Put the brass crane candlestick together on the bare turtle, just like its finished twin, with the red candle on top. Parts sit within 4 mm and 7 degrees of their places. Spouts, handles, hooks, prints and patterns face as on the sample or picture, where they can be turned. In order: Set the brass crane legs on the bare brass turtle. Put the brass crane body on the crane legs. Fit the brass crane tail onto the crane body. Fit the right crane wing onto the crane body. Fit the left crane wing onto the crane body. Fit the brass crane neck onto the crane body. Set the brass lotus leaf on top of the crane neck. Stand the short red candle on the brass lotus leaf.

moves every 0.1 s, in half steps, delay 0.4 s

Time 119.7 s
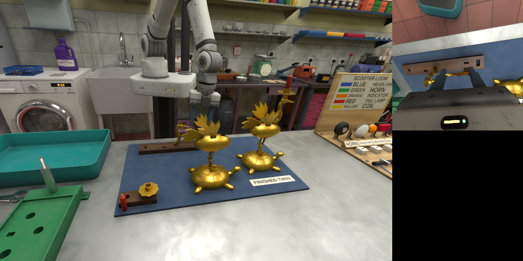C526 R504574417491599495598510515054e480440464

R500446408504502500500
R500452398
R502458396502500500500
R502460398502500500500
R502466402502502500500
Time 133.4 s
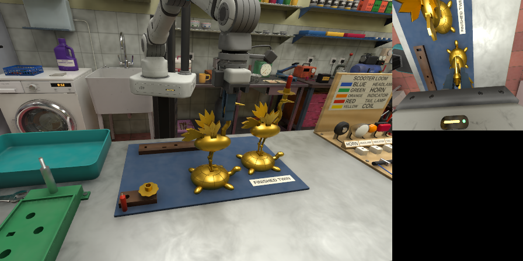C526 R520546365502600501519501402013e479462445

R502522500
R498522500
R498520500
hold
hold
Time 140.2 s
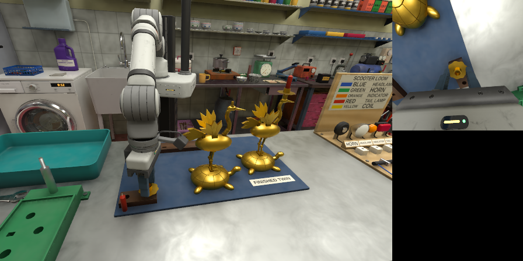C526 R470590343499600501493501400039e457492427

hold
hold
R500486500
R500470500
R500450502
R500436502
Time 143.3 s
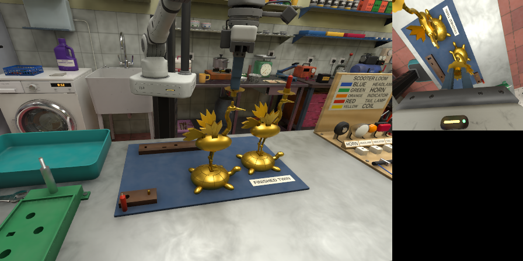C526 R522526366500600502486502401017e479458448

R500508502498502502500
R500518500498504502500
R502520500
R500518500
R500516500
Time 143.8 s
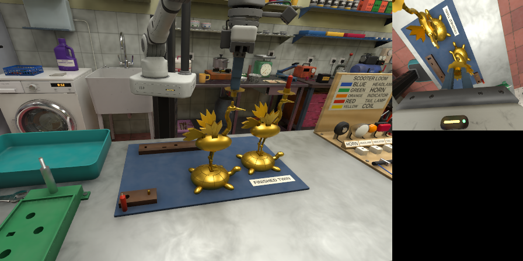C526 R522526366500600501486501401017e480458448

R500516502
R500512500
hold
hold
hold
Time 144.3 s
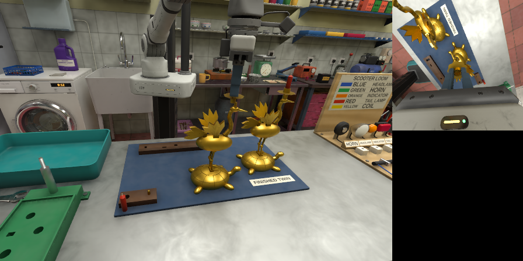C526 R522531366499600501484501401017e480459448

R500502500
R500506502
R502508502
R502506500
R502504500
R500504500
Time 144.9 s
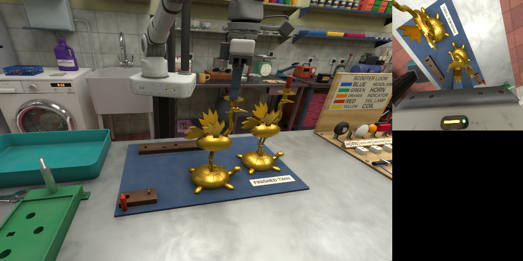C526 R522532366499600501484501401017e480459447

hold
hold
R500500500
R498498500
hold
hold
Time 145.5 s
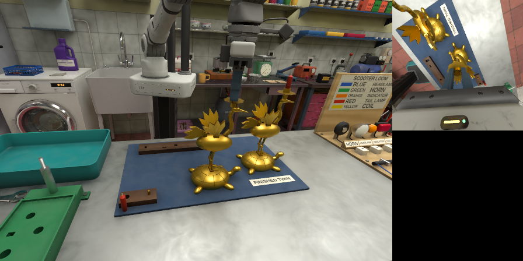C526 R523533366499600501484501401017e480459447

hold
R502498500500500502526
hold
hold
R498500502
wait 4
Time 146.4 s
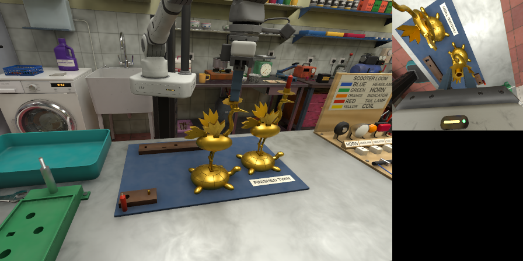C526 R523533366499600501484500401032e481460447

hold
R500486500
R500476500498496500500
R498478504494476500500
R496488508488454500500
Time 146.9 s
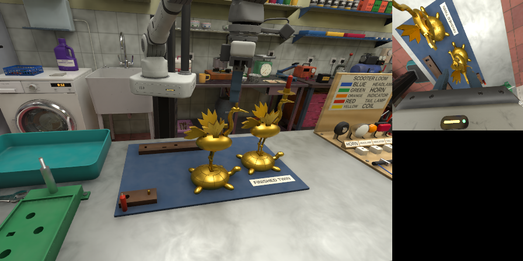C526 R523533366499600501484501401043e481459447

R496494510482438502500
R496498510478432506518
R496502510478430510500
R496502510478430512500
R494502510478430514500
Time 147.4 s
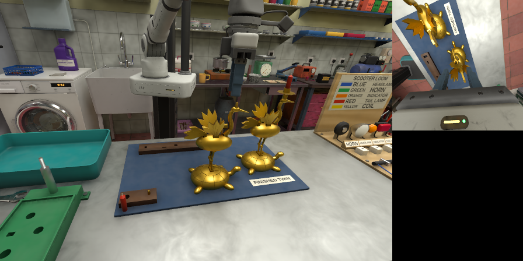C526 R522529366499600496501496400043e480455450

R494502510478430516500
R496504510478432520500
R496504510478432522500
R494502510476434524500
R494502510475434526500
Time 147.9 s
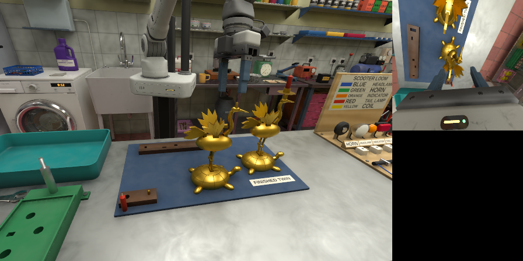C526 R521530369500597476560481422061e477442460

R496502510477436530500
R496504510477438532500
R494506510475440536500
R494504510475440538500
R496506510477442540500
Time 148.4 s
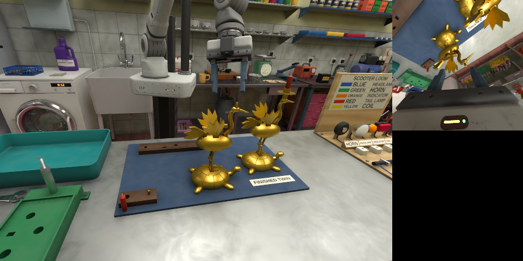C526 R520530371502590457596486476061e475434468

R496510508477442542500
R496512508475444544500
R496514508475446544500
R496520506475448548500
R496528504475452548500
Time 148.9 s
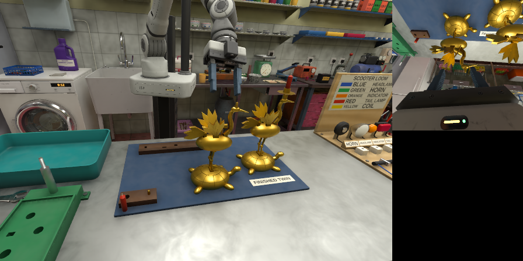C526 R518532374504580440593519531061e474431473

R498540500477460542500
R500548496483470532500
R500546494490484518500
R500534494496494508500
R500518498
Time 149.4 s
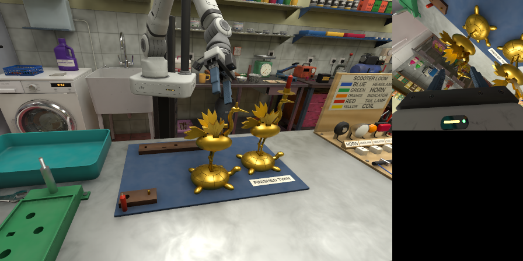C526 R517537376506568427554560560061e476431473

R500504500500500500500
hold
hold
hold
hold
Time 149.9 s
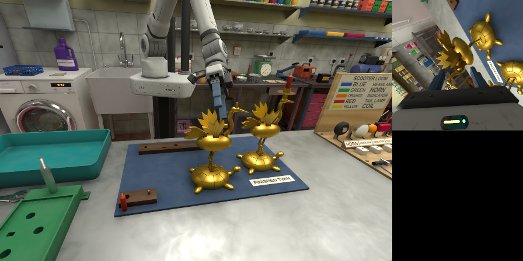C526 R517547375507563423535571561061e480436468

hold
R500504498500502502500
R500508494500504506500
R502516486502506512500
R502522478502506516500
R501528470502504512500
R499528466
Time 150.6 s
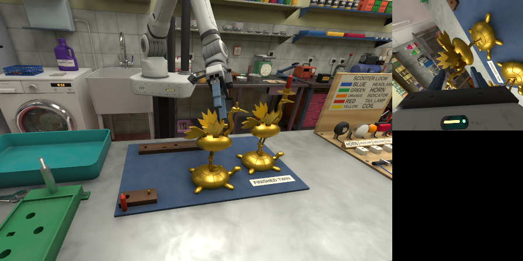C526 R517547375505563422535572560061e480437468

R499522472
R498514484
R500504494
hold
R500500500
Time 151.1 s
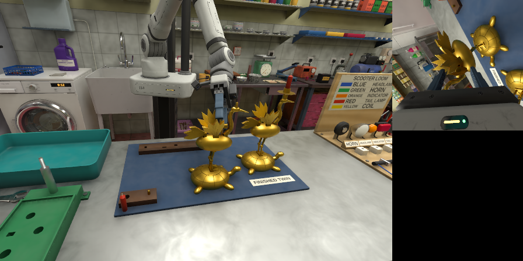C526 R517554368497564423530574560061e484443463

R500500500500502500460
R500500500500502500460
R502500500500500500460
R502498500500500500460
R500498500500500500460
R500498500498500500490
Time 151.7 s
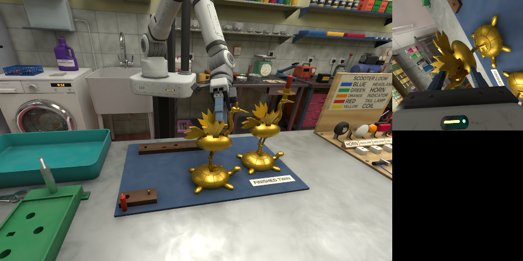C526 R517555367497564423531574560061e484445461

R500500500498500500490
R500500502500500500490
hold
hold
hold
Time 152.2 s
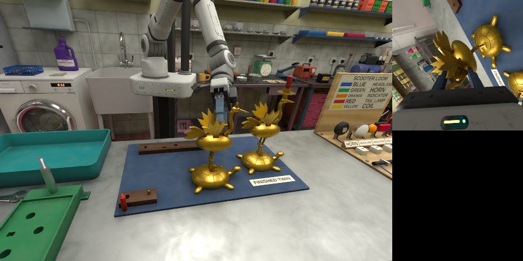C526 R517555366497564423531574560047e484446461

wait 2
R502494506
R504490512
R508484520
R509482526
R511474534
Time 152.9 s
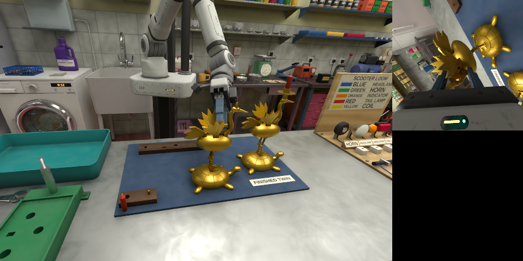C526 R517555367497564423531574560047e484445461

R513470542500498502500
R515466542498494506500
R513466536496490512500
R510464520489480526500
R506466508483472542500
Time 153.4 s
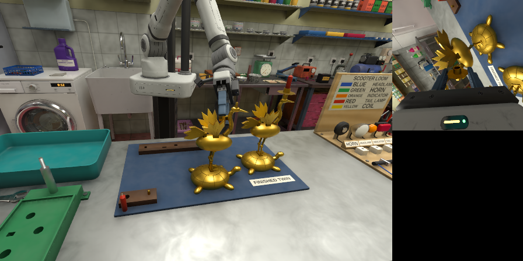C526 R520550373497564423531574560047e485442466

R506468498481468550500
R504470494481468552500
R502468492479470552500
R502468492479472554500
R504470494481474554500
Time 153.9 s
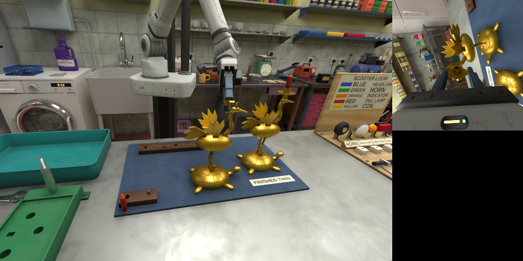C526 R522541379497556417503583556047e485436473

R504470494481476556500
R502470494479478556500
R502470494479480556500
R504470494479484558500
R504470492479486558500
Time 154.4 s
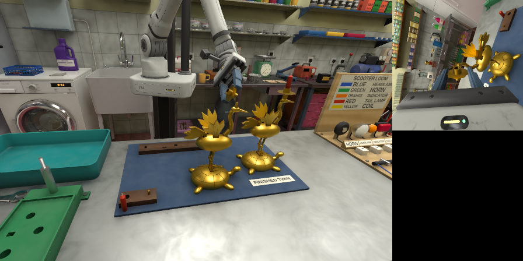C526 R523533377497539408450579535047e486436474

R504472488479488558500
R504476482479490560500
R507482472479492560500
R509490464479494558500
R507504462481496552500
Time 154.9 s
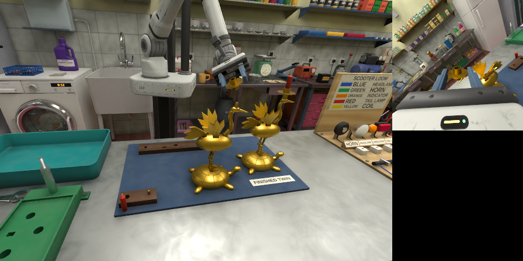C526 R524525376498520402412546511047e488438474

R505518466485498544500
R502526478491500526500
R498528492
R498518500
R498506502500500500500
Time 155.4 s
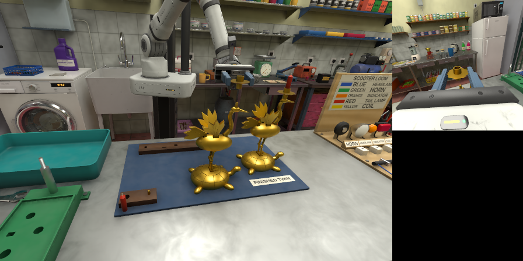C526 R526523367499501400400499501047e491445468

R500500500
hold
hold
hold
hold
R500506498
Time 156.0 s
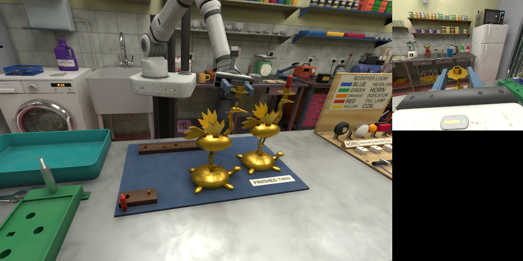C526 R526528365498499400400491502047e493450463

R500512498
R500516498
R498516498
R498516500
R498514500
hold
R498508500
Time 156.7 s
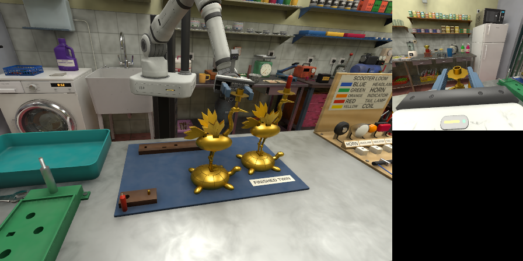C526 R526531365498499400400491502047e494452462

hold
hold
hold
hold
hold
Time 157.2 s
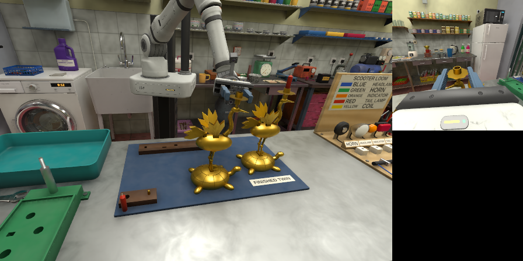C526 R526532365498498400400491502047e494454461

R498510500504498500500
R498516500506498502500
R496520500506500502500
R496522500
R498520500
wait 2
R496516498506500500500
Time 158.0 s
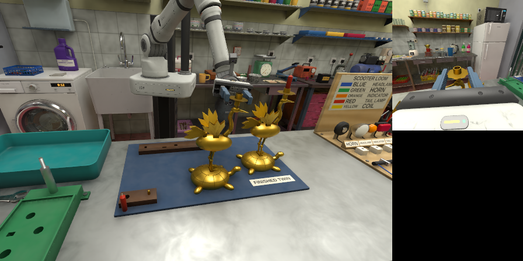C526 R526533365499499400400491501047e494454461

R496518498
R496522500
R496524500506500502500
hold
R494524498
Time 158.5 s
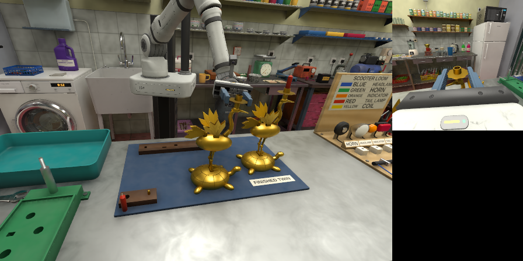C526 R526534365499500400400491501047e495455461

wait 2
R496514498504502500500
R496506500502502498500
R492500498502502494500
R486494498502500490500
R484492498502500488500
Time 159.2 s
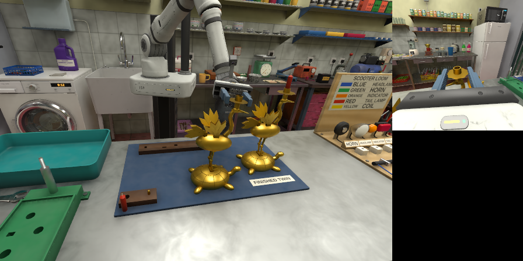C526 R526535365500499400400490500047e495455460

R486492498500500488500
R492494500500500492500
hold
hold
hold
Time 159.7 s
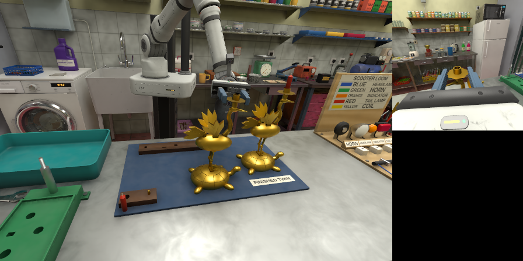C526 R524534365499501400400497501047e493453461

hold
R500498500500500500526
hold
hold
hold
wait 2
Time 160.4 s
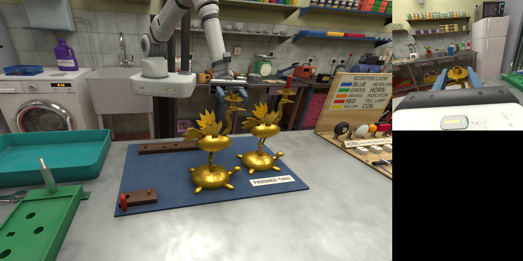C526 R523533365499501400400500501051e492452461

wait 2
R500488504
R500474508
R500448516
R498428520
R496414522502500500500
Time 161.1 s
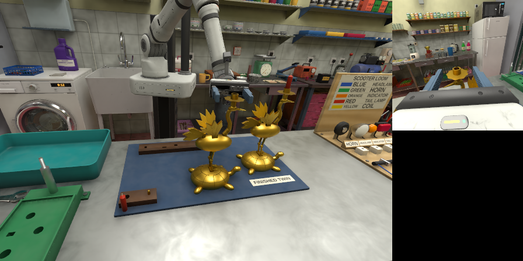C526 R523533365499501400400500501073e492452461

R494412520504500498500
R484412514510500496500
R472424499518500496462
R455474473530502495500
R445530449538504493500
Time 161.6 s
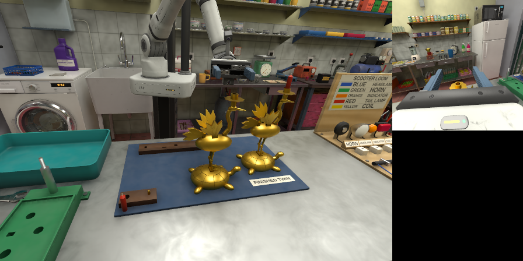C526 R522516369499502400400500501073e488442468

R445568435540506491500
R445580437538506493500
R445582443536506493500
R443584447536506493500
R439584449538508493500
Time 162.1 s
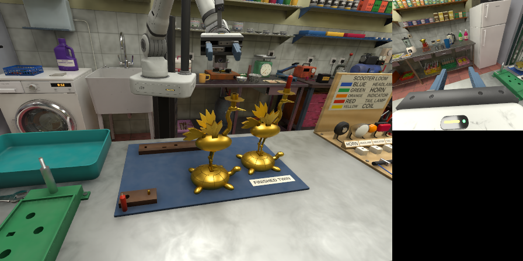C526 R512510363498525403400505503048e476430476

R437584455538508495500
R437580463536508495500
R435580469534508495500
R434576475532508497500
R434574479532510497500
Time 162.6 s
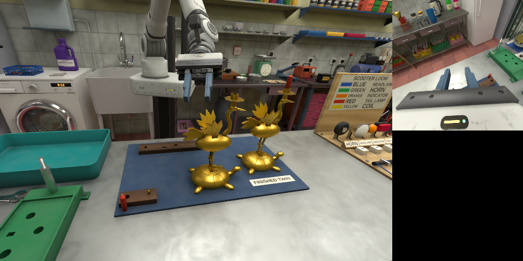C526 R497532349495556417401509512035e471437463

R432574483534510497500
R428578485536510497500
R426582486536510497500
R428582489536510497500
R434576489532510499500
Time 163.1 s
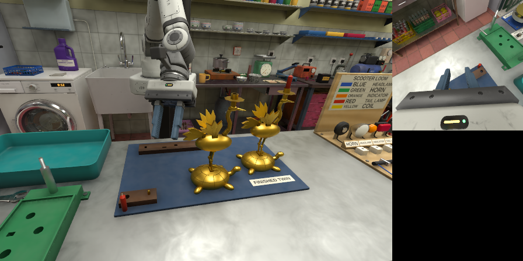C526 R480552341491578438403508523035e464447449

R444568489526508501500
R460556491518506500500
R478540492
R490524494502502500500
R498510498
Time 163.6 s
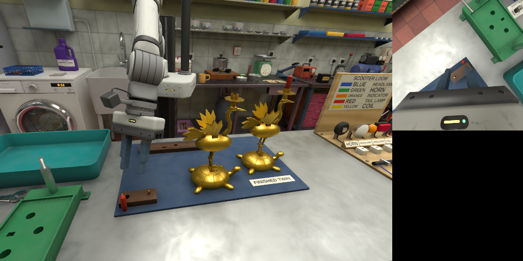C526 R462573337489593466406501533035e456464436

R500502500500500500500
hold
hold
hold
R500498500
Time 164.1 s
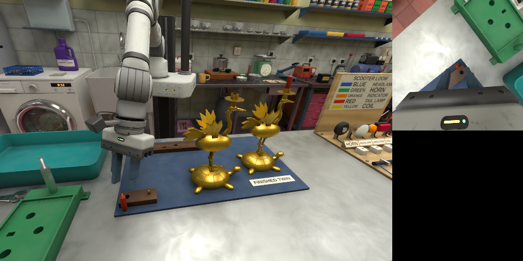C526 R458580336488595472406499535035e453475431

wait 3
R500510498
R500522496502500498500
R498538492
R496546486
R496542488
R498526492
R498510496
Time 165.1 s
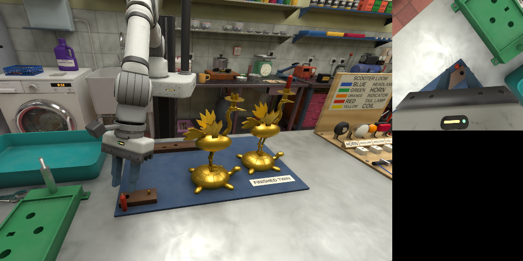C526 R458583335489596473406499535035e453477430

hold
hold
R500498500500500500493
hold
R500500500500500500493
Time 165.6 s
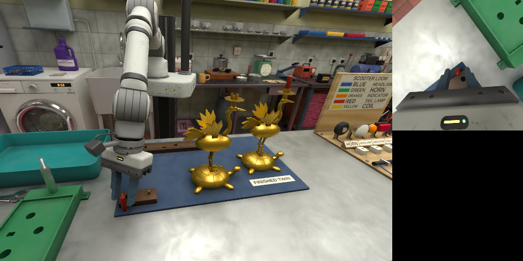C526 R457591333489596473406499535035e453485428

R500500500500500500493
hold
R500498500500500500493
hold
R500500500500500500494
hold
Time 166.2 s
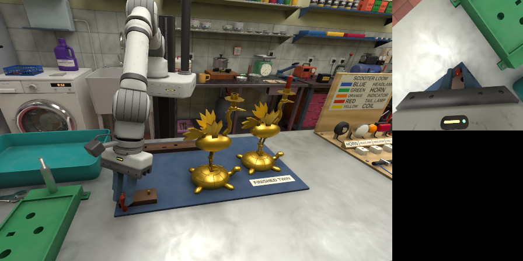C526 R457591333489596473406499535021e453485428

hold
hold
R500500502500500500496
hold
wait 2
R500488500
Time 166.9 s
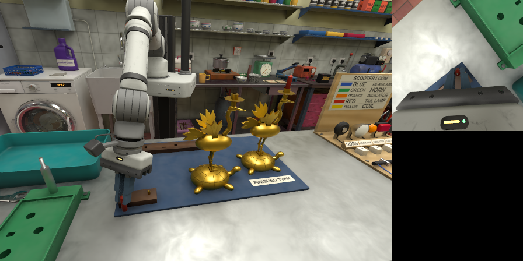C526 R457591333489596473407499535011e453485428

R502474500
R512452506
R526440515
R542430523500498500500
R553430529500496500500
R561426531500496500500
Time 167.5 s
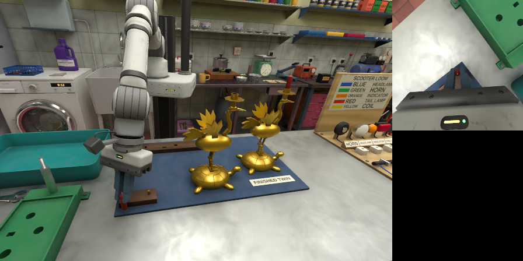C526 R457589333489596473407499535011e453483428

R567424535500496500500
R569422535500496502500
R569420537500496502500
R569420535500496500500
R569422537500496500500
